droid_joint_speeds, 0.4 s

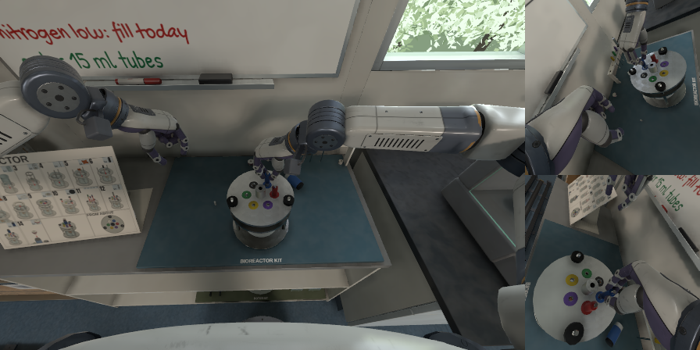R joints 94 39 -98 117 75 -47 23, 478 -17 1016, 3 1 -100, 49 87 3, 7, tips 15 37 124, 23 59 125, 6 59 125, -10 43 56, -22 42 50. L joints 75 68 -61 121 92 -69 2, 473 216 1096, 0 0 -100, -65 76 0, 22, tips 15 -21 125, 15 -73 126, 6 -43 74, -10 -40 66, -21 -39 60. Torso joints 727. Base. Head 0 50. Camera 127 0 1434, 64 0 -77, 0 -100 0

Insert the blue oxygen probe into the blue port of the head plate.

[-0.07, -0.01, -0.03, -0.01, -0.09, 0.03, 0.02, 1.00, 0.000, -0.005, 0.002, 0.000, 0.000, 0.000, 0.000, 0.003, 0.001, 0.000, 0.000, 0.000, 0.000, 0.000, 0.000, 0.00, 0.00, 0.00, 0.00, 0.00, 0.00, 0.00, 0.77, 0.000, 0.000, 0.000, 0.000, 0.000, 0.000, 0.000, 0.000, 0.000, 0.000, 0.000, 0.000, 0.000, 0.000, 0.000, 0.000, 0.000, 0.000, 0.000, 0.00, 0.00]
